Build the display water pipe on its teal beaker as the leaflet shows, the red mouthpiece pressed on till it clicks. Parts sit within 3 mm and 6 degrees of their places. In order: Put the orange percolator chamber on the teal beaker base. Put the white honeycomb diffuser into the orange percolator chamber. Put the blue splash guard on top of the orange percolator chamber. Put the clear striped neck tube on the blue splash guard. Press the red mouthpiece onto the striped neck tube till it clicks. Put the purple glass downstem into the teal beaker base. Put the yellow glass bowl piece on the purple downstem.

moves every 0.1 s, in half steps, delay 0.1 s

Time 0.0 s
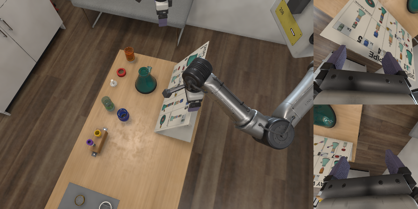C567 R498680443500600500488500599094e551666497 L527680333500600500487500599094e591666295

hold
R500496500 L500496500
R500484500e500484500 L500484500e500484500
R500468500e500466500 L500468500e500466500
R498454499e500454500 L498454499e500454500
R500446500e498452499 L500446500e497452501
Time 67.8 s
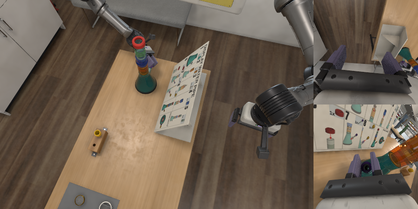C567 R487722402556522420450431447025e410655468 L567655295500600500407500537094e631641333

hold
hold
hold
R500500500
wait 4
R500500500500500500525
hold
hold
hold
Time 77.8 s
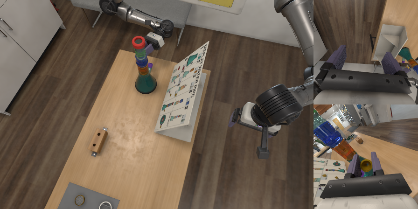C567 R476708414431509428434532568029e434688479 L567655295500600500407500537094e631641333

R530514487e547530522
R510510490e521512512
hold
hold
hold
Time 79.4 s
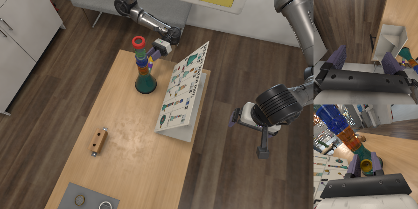C567 R483714409430506429434533567029e449696487 L567655295500600500407500537094e631641333

R498508495
R497508494
R497506494
R497504496
hold
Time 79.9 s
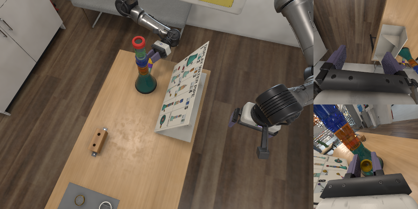C567 R482716407430505429434533567029e450696487 L567655295500600500407500537094e631641333

hold
R500500500
hold
hold
hold
R500500500500500500521
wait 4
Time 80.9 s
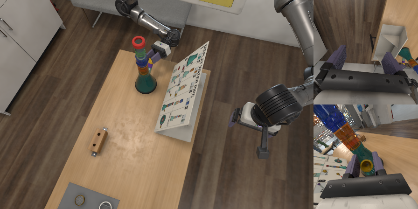C567 R482716407430505429434533567040e450696487 L567655295500600500407500537094e631641333

hold
R503496504
R507482516
R510468531e507492536
R509456549e508484555
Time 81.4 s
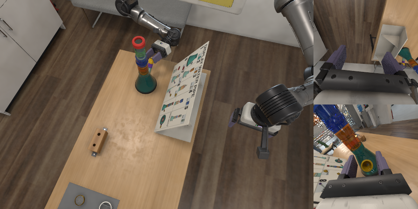C567 R483714408430506429434533567050e450696488 L567655295500600500407500537094e631641333

R506452563
R500448569e494466568
R497448567e495462570
R497458555
R497472537
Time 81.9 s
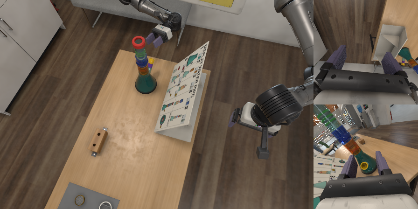C567 R484702424430506428434533567050e450689505 L567655295500600500407500537094e631641333

R498488515
R500498504
hold
hold
hold
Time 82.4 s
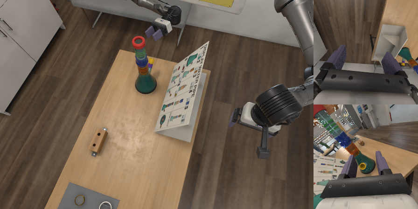C567 R484698429430506429434533567050e449686508 L567655295500600500407500537094e631641333

hold
hold
hold
hold
hold
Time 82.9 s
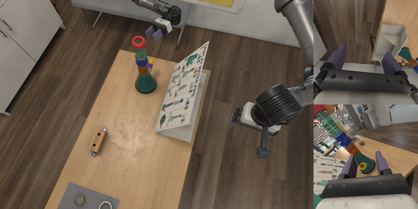C567 R484698429430506429434533567050e449686508 L567655295500600500407500537094e631641333

done
